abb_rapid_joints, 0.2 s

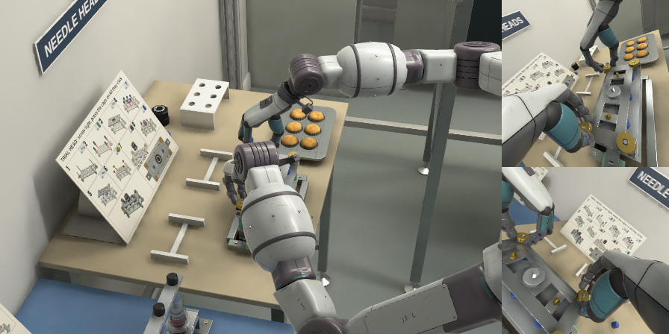R joints 69 49 -62 89 62 -55 11, 794 -253 139, 1 0 -100, 90 44 1, 23, tips 22 33 153, 34 77 155, 9 77 154. L joints 56 17 -45 92 37 -77 12, 746 -43 134, 0 1 -100, -82 57 0, 18, tips 20 -38 153, 33 -76 154, 8 -78 154. Torso joints 554. Base. Camera 117 1130 1349, 35 -68 -64, -90 -44 -3
T_ROB_R: MoveAbsJ [68.8,48.6,-62.4,89.1,62.4,-55.4,11.2], vmax, fine, tool0;
T_ROB_R: g_MoveTo 22.9;
T_ROB_R: Set_thumb [21.6,33.4,153.0];
T_ROB_R: Set_index [33.8,76.9,154.5];
T_ROB_R: Set_middle [8.7,76.7,154.2];
T_ROB_L: MoveAbsJ [55.7,17.5,-44.6,92.4,36.9,-76.7,11.8], vmax, fine, tool0;
T_ROB_L: g_MoveTo 18.0;
T_ROB_L: Set_thumb [20.4,-38.4,153.3];
T_ROB_L: Set_index [33.2,-75.8,153.7];
T_ROB_L: Set_middle [8.4,-77.8,153.5];
Set_torso [553.9];
Set_base [0.0,0.0,0.0];

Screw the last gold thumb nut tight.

T_ROB_R: MoveAbsJ [68.1,48.3,-62.2,91.1,55.1,-57.7,22.7], vmax, fine, tool0;
T_ROB_R: g_MoveTo 4.1;
T_ROB_R: Set_thumb [23.5,58.3,145.5];
T_ROB_R: Set_index [31.9,67.3,150.6];
T_ROB_R: Set_middle [8.2,68.4,149.1];
T_ROB_L: MoveAbsJ [55.6,17.5,-44.6,92.1,37.0,-76.5,11.6], vmax, fine, tool0;
T_ROB_L: g_MoveTo 2.5;
T_ROB_L: Set_thumb [21.2,-64.0,145.0];
T_ROB_L: Set_index [31.1,-63.4,149.5];
T_ROB_L: Set_middle [8.4,-67.1,149.2];
Set_base [-0.1,-0.1,0.0];
